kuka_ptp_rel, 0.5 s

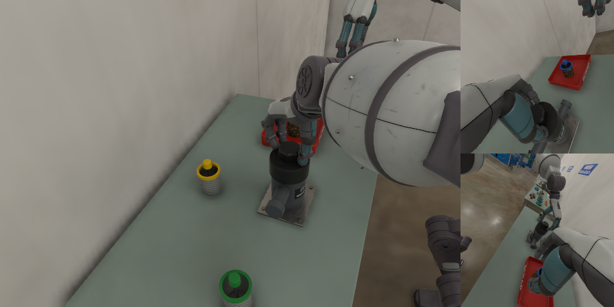R joints 118 76 -56 130 114 -75 -12, 515 -229 1045, 0 0 -100, 34 94 0, 50, tips 21 23 153, 30 93 155, 5 93 154. L joints 169 50 -131 125 94 -37 27, 643 103 958, -2 0 -100, -71 70 1, 59, tips 22 -18 153, 30 -98 155, 6 -97 155. Torso joints 291. Camera 593 670 1448, 25 -71 -66, -96 -25 -9

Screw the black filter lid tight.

R: PTP_REL {A1 -0.06, A2 0.07, A3 -0.01, A4 -0.05, A5 0.04, A6 0.04, A7 -0.13}
R: GRIP(50.6)
L: PTP_REL {A1 -11.19, A2 -1.76, A3 16.00, A4 4.97, A5 -21.49, A6 -30.90, A7 51.66}
L: GRIP(59.5)
